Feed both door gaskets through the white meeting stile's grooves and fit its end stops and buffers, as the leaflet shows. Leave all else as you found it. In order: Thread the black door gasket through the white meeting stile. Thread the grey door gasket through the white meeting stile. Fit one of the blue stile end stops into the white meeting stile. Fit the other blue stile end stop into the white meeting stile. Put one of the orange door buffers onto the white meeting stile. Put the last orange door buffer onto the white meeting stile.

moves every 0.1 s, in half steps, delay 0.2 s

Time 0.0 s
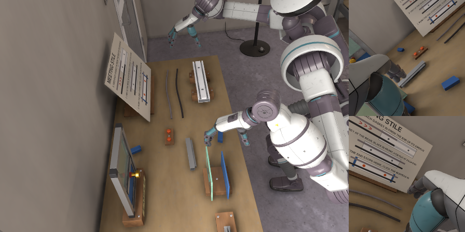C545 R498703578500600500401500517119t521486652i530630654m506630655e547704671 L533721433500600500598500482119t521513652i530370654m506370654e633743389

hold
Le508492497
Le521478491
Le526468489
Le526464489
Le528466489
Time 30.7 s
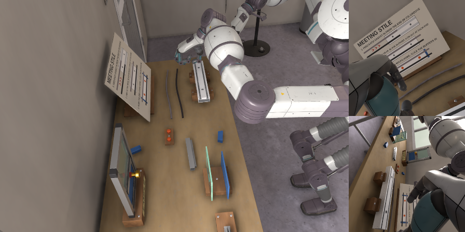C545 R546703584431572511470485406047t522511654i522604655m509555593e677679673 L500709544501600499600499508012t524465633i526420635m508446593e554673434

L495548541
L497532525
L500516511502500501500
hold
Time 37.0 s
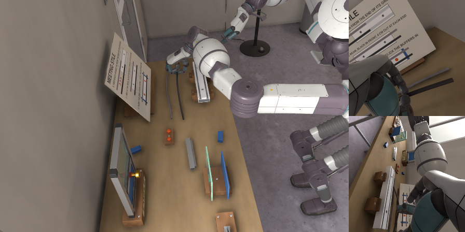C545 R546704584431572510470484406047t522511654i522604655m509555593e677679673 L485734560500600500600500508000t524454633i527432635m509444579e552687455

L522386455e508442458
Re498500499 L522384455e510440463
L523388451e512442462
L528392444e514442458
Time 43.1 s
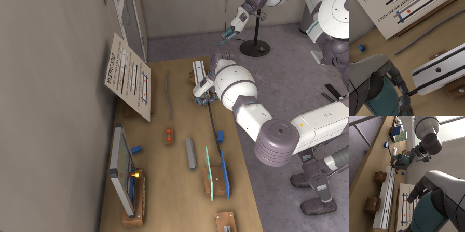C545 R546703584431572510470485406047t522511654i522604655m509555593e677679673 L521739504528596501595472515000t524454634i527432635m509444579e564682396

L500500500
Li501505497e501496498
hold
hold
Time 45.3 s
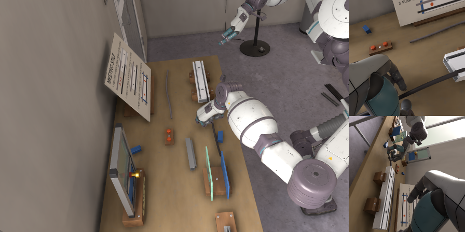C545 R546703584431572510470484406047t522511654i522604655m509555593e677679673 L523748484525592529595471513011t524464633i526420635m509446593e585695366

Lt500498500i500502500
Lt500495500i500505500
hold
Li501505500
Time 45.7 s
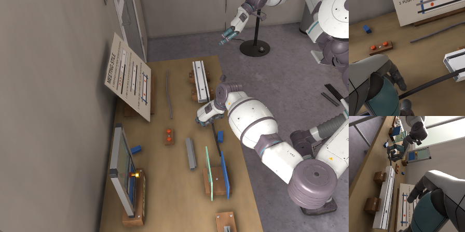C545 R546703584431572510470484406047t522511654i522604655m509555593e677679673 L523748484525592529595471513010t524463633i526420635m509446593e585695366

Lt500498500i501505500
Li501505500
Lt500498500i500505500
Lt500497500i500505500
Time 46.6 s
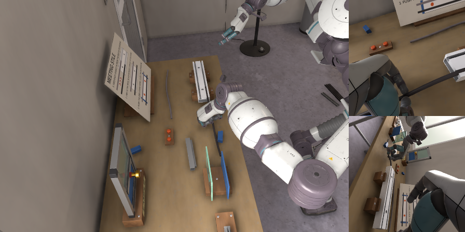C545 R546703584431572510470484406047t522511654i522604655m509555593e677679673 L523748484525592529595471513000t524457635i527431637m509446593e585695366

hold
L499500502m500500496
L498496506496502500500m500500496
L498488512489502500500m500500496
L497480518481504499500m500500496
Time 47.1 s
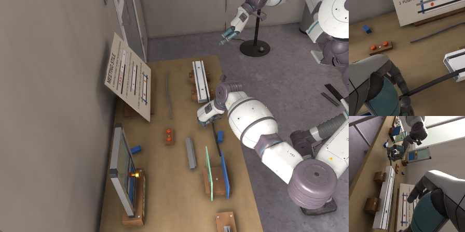C545 R546703584431572510470484406047t522511654i522604655m509555593e677679673 L523748484525592529595471513000t525457634i528431636m509447588e585695366

L495476524475506497500m500500496e456458554
L495476530473506498500m500500496e451450565
L495476536473506498500m500499497e452452569
L495480541477504498500m500499498e454470568
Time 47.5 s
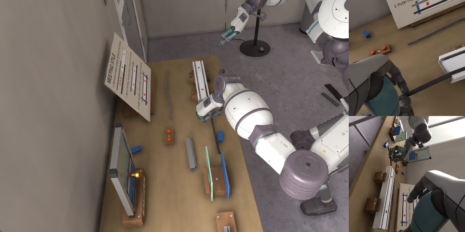C545 R546703584431572511470485406047t522511654i522604655m509555593e677679673 L523744487526595518595471514000t525457634i528431636m509446583e578690374

L497486548485504499500m500498498e461482562
L496490554e468488556
L497490557e474488552
L498496549
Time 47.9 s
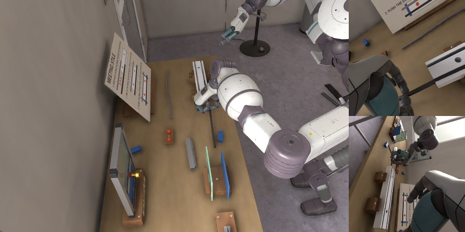C545 R546704584431572511470485406047t522511654i522604655m509555593e677680673 L522741494528596502595472515000t525457634i528431636m509445579e569683387

L499498536
L499500519
hold
hold
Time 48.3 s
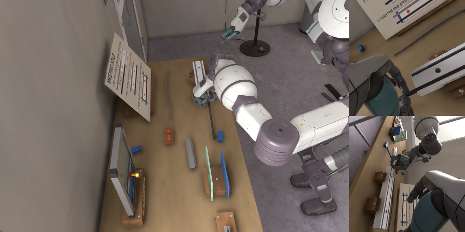C545 R546704584431572510470485406047t522511654i522604655m509555593e677679673 L521739505528596501595472514000t525457634i528431636m509444579e564682397

hold
L502500501
hold
hold
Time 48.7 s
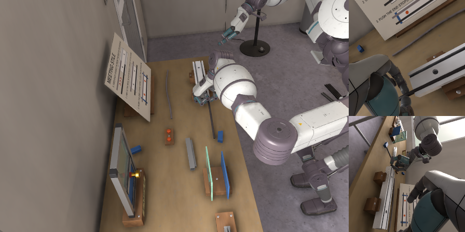C545 R546703584431572510470485406047t522511654i522604655m509555593e677679673 L521739505528596501595472514000t525457634i528431636m509444579e564682397

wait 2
Lt500494498i500506497m500500501
L501500498t500500498i499499498m500501506
Lt499505499i498491499m500499509
L501502496t500507500i499489499m500501511
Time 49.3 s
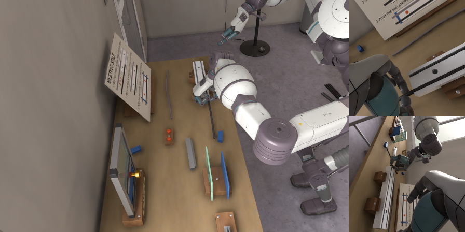C545 R546703584431572510470484406047t522511654i522604655m509555593e677679673 L521739505528596501595472514000t524457634i528431636m509444579e564682397

L501506485506498500500t500507501i499490500m500501509
L502510473513498501500i499496500
L502516449519498501500t500501500i500499500
L502522432523500502500e555532408
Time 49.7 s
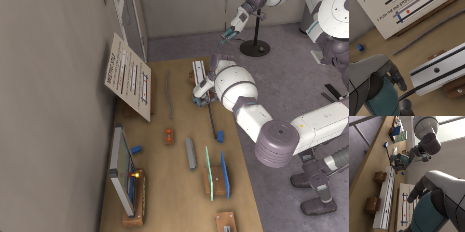C545 R546704584431572510470484406047t522511654i522604655m509555593e677679673 L521740504528596504595472514011t524464633i526419635m509446592e565683395

L501524425525500501500
L503522431523500500500
L504522444517500500500
L500514461513498501500
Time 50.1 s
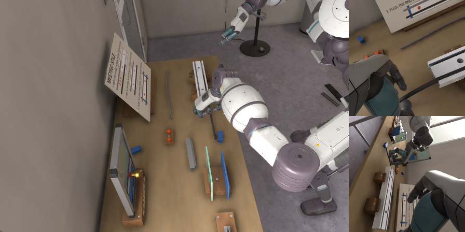C545 R546703584431572510470484406047t522511654i522604655m509555593e677678673 L522744491526594520595471510011t524464633i526419635m509446593e575689378

L501508481
L500502494503500499500
hold
hold
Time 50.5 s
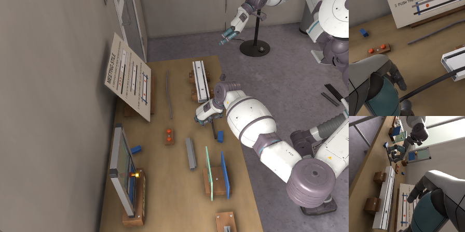C545 R546703584431572510470484406047t522511654i522604655m509555593e677678673 L523747484526593527595471508011t524464633i526419635m509446593e584695367

hold
hold
hold
L498500499
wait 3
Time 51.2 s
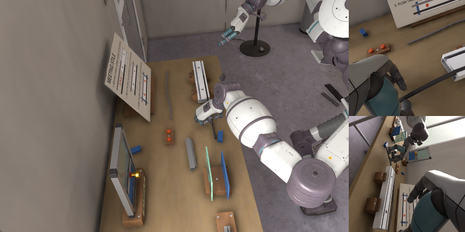C545 R546703584431572510470484406047t522511654i522604655m509555593e677678673 L522747484526593527595471508011t524464633i526419635m509446593e584695367

Lt500496500i500503500
Lt500495500i500505500
Li500505500
Li500505500
Lt500498500i501505500
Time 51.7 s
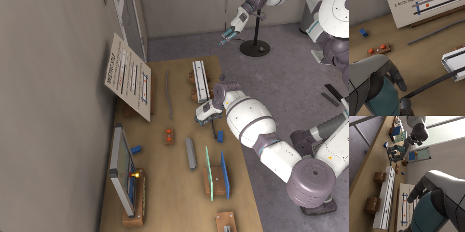C545 R546703584431572510470484406047t522511654i522604655m509555593e677678673 L522747484526593527595471508006t524460633i526423635m509446593e584695367

Lt500498500i501505500
Lt500497500i501505500
Lt500496500i500505500
Lt500496500i500505500
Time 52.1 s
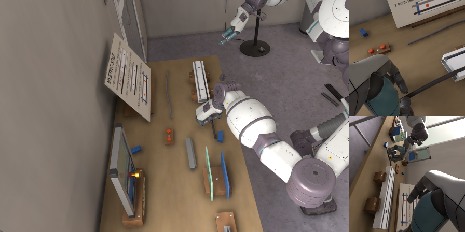C545 R546703584431572510470484406047t522511654i522604655m509555593e677678673 L522747484526593527595471508000t524458633i527429635m509446593e584695367

Lt500496500i500505500
Lt500495499i501505499
Lt500499499i500502499
Lt501496497i501504497m500500499
Lt500493496i501506496m500500496
Lt501492496i502507496
Lm500500496
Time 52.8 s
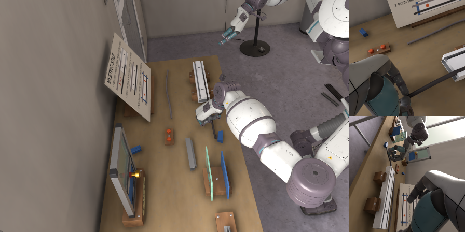C545 R546703584431572510470484406047t522511654i522604655m509555593e677678673 L522747484526593527595471508000t524456634i527433636m509446593e584695367

L501498503497500501500m500500496
L499492508491500501500m500500496
L498484516485500499500m500500496
L498480523479500498500m500500496e462460543
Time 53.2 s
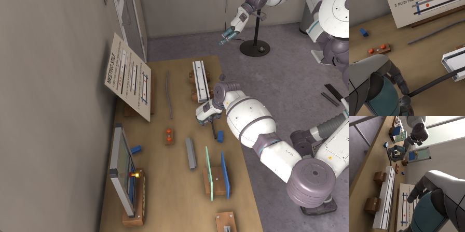C545 R546703584431572510470485406047t522511654i522604655m509555593e677678673 L522747484526593526595471508000t525455634i529433636m509446588e584695367

L500478528475500499500m500500496e454456557
L499476532472502500500m500500496e453454567
L498478538475502499500m500499497e454462570
L497482546483500500500m500499498e460472566
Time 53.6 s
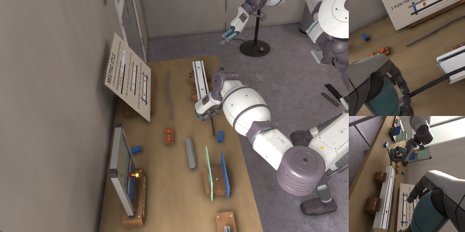C545 R546704584431572511470485406047t522511654i522604655m509555593e677679673 L522743487527595514595471512000t525455634i529433636m509446582e576688376

L498492551492500499500e467484558
L498492555e472492551
L500498551e475496548
L499498542e481498538
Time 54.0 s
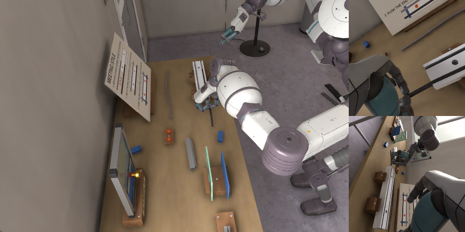C545 R546703584431572510470485406047t522511654i522604655m509555593e677679673 L521740496527596501595473515000t525455634i529433636m509445579e568682389

L497496529
hold
hold
hold
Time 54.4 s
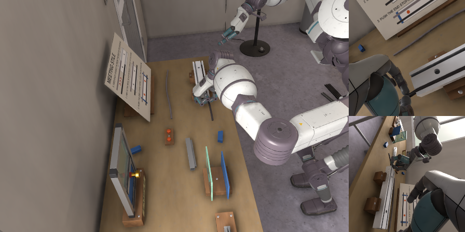C545 R546704584431572510470485406047t522511654i522604655m509555593e677679673 L521739505528596501595472515000t525455634i529433636m509445579e564682397

hold
Lt500494497i500505497m500500501
L501500498t500500498i499498498m500501506
Lt500506499i498490499m500500507
L502502494t500509500i498487500m500502510
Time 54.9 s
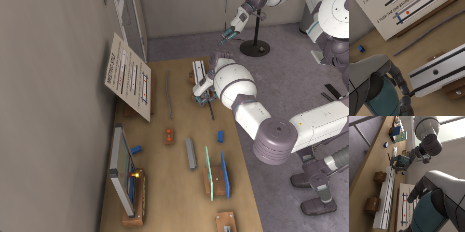C545 R546703584431572510470484406047t522511654i522604655m509555593e677679673 L521739505528596501595473515000t525455634i528433636m509445579e564682397

L502506484504500500500m500500509
L503512471510500502500
L502516449516498502500t500501500
L504518435519498501500
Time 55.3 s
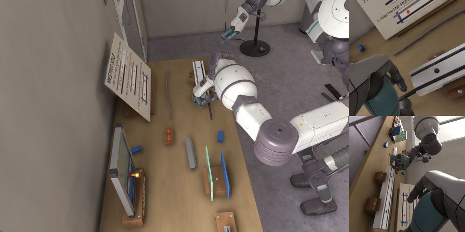C545 R546704584431572510470484406047t522511654i522604655m509555593e677679673 L521740504528596502595472515009t524463633i526421636m509446591e565682395

L501518430520500499500e555530412
L504518435517500500500e557524419
L502514449515500501500
L501510464511500500500
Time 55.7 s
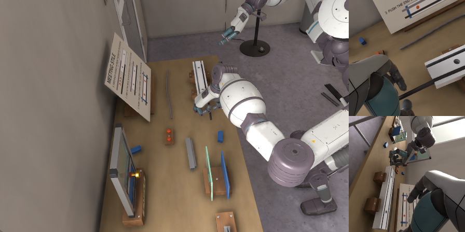C545 R546703584431572510470484406047t522511654i522604655m509555593e677679673 L522743492527595514595472512011t524464633i526419636m509445593e574689379

L501506481
hold
hold
Lt500498500i500502500
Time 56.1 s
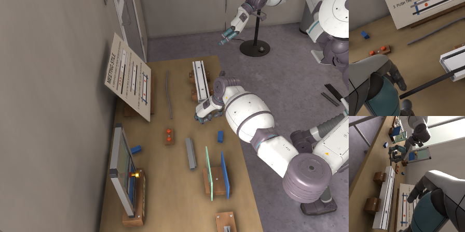C545 R546703584431572510470484406047t522511654i522604655m509555593e677678673 L522745484526594522595471509011t524464633i526419636m509445593e581693370

Lt500495500i501506500
Lt500495500
Li501506500
Lt500498500i501506500
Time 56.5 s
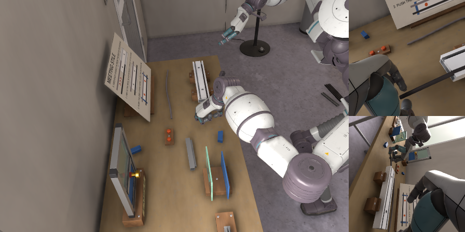C545 R546703584431572510470484406047t522511654i522604655m509555593e677679673 L522745485526594522595471509008t524462633i526422636m509445593e581693370

Lt500498500i501506500
Lt500497500i501506500
Lt499496500i500506500
Lt499495499i500506498
